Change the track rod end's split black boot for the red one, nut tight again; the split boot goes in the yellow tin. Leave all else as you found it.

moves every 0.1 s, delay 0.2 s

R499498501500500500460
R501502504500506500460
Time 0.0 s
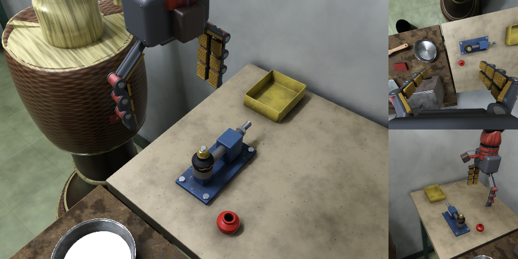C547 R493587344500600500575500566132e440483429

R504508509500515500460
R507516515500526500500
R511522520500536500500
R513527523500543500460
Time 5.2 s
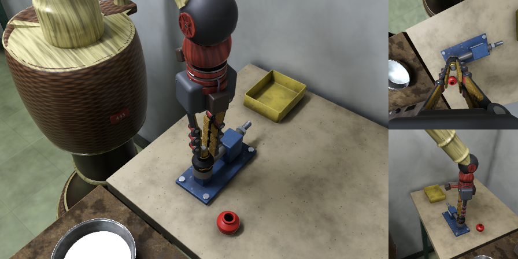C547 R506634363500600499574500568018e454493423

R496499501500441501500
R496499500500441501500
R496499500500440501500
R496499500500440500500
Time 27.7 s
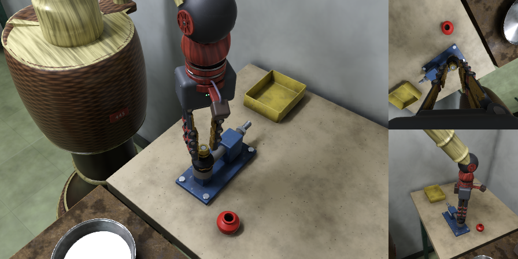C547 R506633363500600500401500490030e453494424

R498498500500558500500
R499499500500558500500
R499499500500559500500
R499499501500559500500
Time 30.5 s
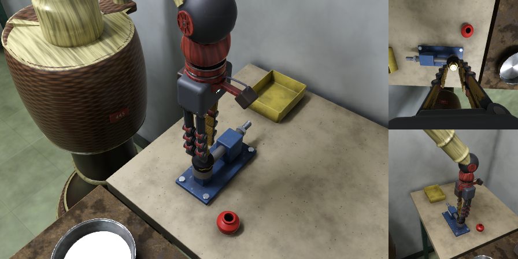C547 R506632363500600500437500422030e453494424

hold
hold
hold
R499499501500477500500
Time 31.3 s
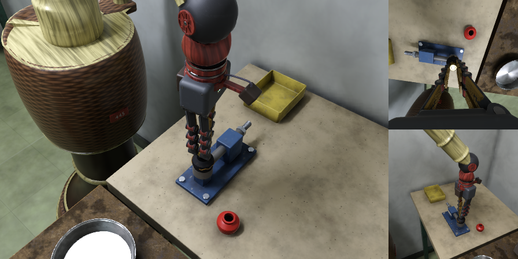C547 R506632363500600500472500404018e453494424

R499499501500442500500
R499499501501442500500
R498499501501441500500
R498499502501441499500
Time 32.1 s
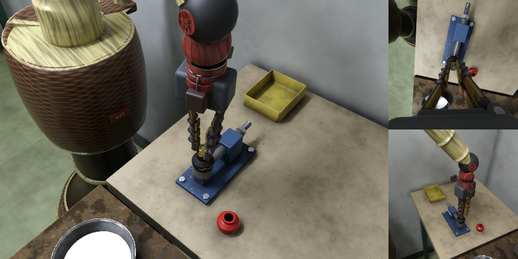C547 R506632363500600500598500479018e453494424

R498499502501442500500
R497499502501441500500
R497499502500441500500
R497499502500442500500
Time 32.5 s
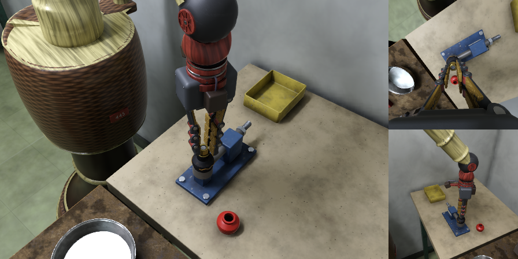C547 R506632363500600499582500558018e453494424

R497499502500442501500
R497499501500442501500
R497499501500442501500
R497499501500442500500
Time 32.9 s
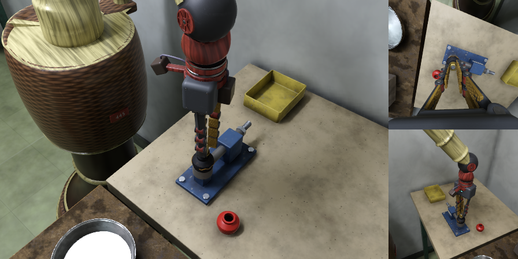C547 R506632363501600499512501599018e453494425

R497499501500441500500
R497499501500441501500
R497499500500442501500
R497499500500442500500
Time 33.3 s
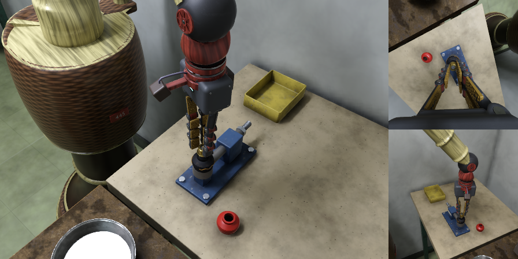C547 R506632363501600500435501576018e453494424

R497499500500442500500
R498499500500442500500
R498499500500444500512
R498499500500457500500
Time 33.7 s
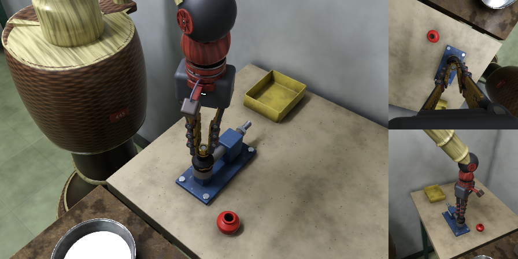C547 R506632363500600500400500505018e453494424

R498499500500472500500
R498499500500486500500
hold
hold
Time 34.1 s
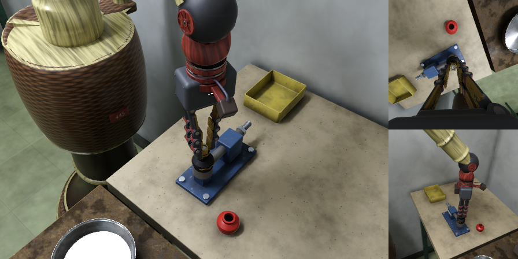C547 R506632363500600501412500452027e453494424

hold
hold
R499498500500523500500
R499498500500547500500
R499498500500559500500
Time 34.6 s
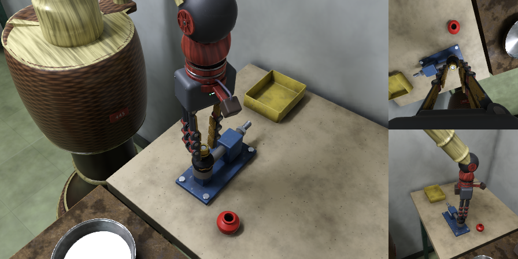C547 R506632363500600500412500453030e453494424

R498499501500559500500
R498499501500559500500
R499499500500559500500
R499498500500559500500
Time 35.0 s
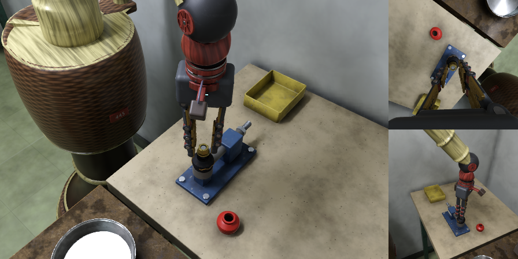C547 R506632363500600500405500531030e453494424

R499498500500559500500
R498498500500559501500
R498498500500559501500
R499499500500559500500
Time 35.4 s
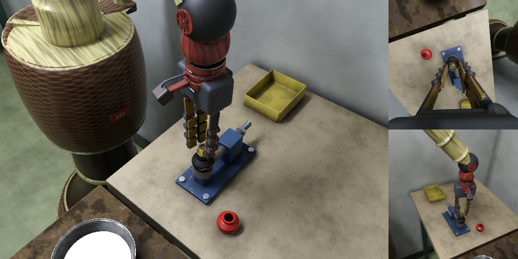C547 R506632363501600500460500592030e453494424

R499499501500559500500
R498499501500559500500
R498498500500559500500
R499498500500559500500
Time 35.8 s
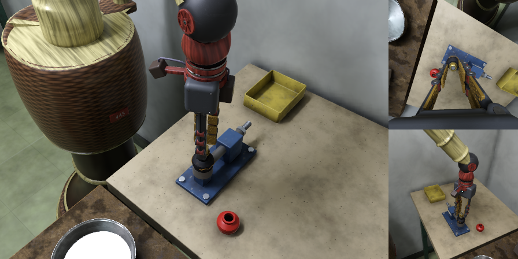C547 R506632363500600500541500591030e453494424

R499498500500559500500
R499499500500559500500
R499499500500559500500
R498498501500559500500
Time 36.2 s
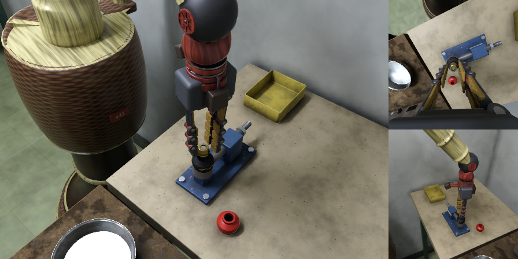C547 R506632363500600500595500531030e453494424

R498498501500559500500
R498498500500559500500
R499499500500559500500
R499498500500559500500
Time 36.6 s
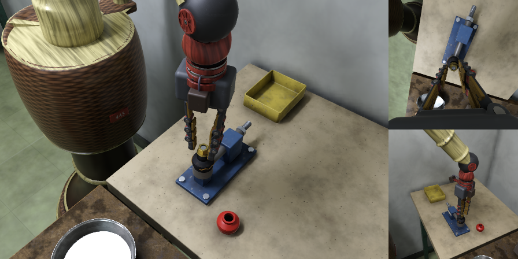C547 R506632363500600500587500450030e453494424

R499498500500557500478
R499498500500550500500
R499499501500541500500
R498499501500524500500
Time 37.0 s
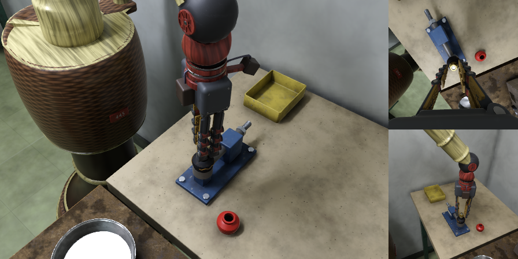C547 R506632363500600501523501403030e453494424

R498499500500509500500
Re504498496
hold
R498498501500500500500
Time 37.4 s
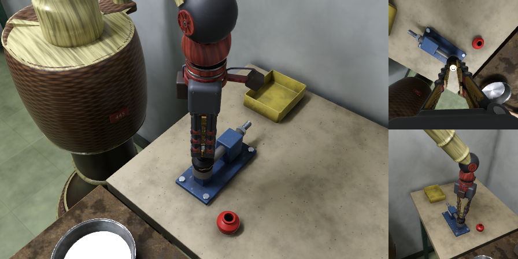C547 R506632363500600501494501400019e453494424

hold
hold
R498498501500477500500
R498498501500453500500
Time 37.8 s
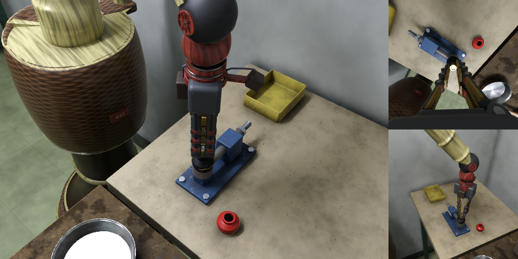C547 R506632363500600501494501400018e453494424

R498498501500441500500
R498498501500440500500
R498498501500440500500
R498498501500440499500
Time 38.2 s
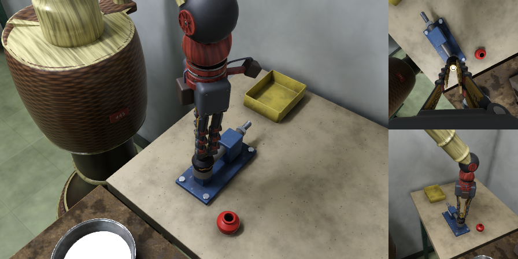C547 R506632363499600500552500415018e453494424

R498498501500440499500
R498498501500440500500
R498498501500440500500
R498497501500440500500
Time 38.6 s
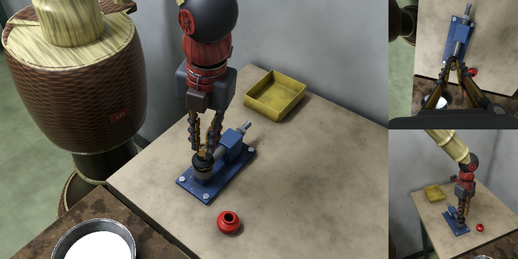C547 R506632363500600500598500482018e453494424

R498497501500440500500
R497497501500440500500
R497497501500441500500
R497497501500440500500
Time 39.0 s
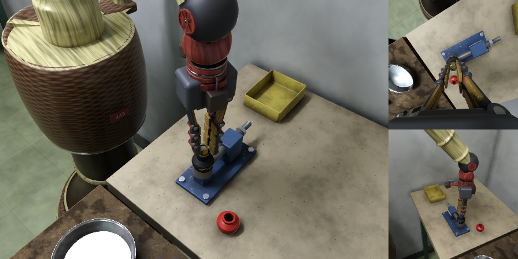C547 R506632363500600499579500561018e453494424

R497497501500440500500
R497497500500440500500
R497497500500440500500
R497497500500440500500
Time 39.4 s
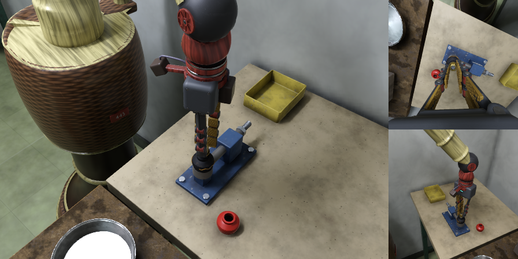C547 R506632363501600500508500600018e453494424

R497497500500440500500
R497497500500440500500
R497497500500440500500
R498497500500440500500
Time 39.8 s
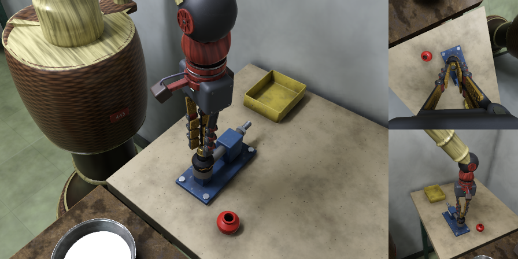C547 R506632363501600500431500573018e453494424

R498497500500441500500
R498497500500446500500
R498497500500466500500
R498498500500486500500
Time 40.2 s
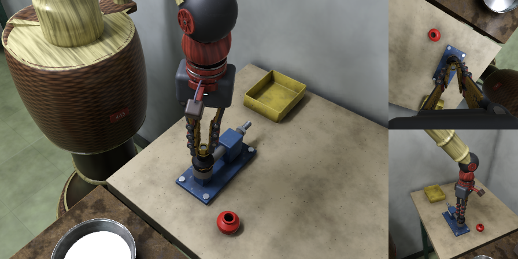C547 R506632363500600500400500499018e453494424

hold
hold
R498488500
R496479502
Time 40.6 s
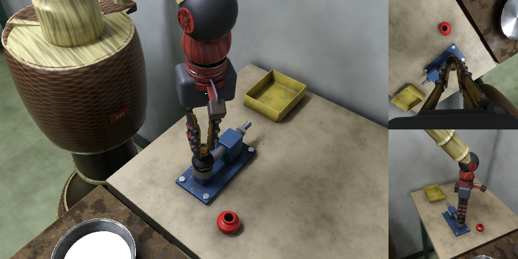C547 R506631363500600500403500478018e453494424

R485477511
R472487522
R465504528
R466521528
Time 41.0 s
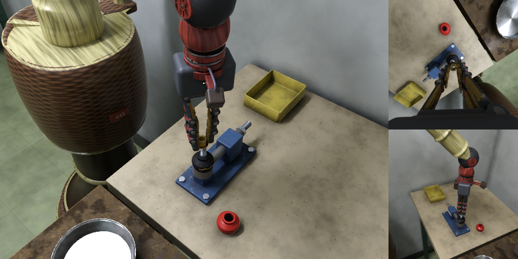C547 R502625366500600500403500478019e447489431

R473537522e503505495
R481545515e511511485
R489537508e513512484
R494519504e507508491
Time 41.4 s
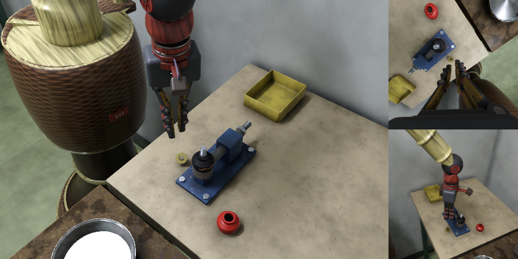C547 R490635376500600500402500478007e445490431

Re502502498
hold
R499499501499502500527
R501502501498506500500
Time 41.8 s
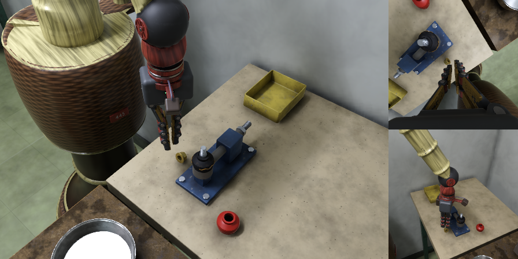C547 R488643377500600500402500478007e447492429

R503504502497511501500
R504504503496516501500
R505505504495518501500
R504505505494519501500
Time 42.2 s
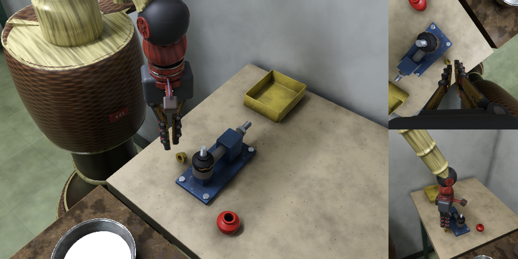C547 R489644378499600497401499488010e448492430

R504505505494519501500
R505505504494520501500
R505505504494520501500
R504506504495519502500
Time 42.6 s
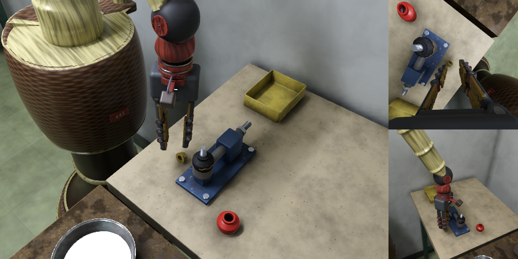C547 R492647380496599490401497516034e451494432

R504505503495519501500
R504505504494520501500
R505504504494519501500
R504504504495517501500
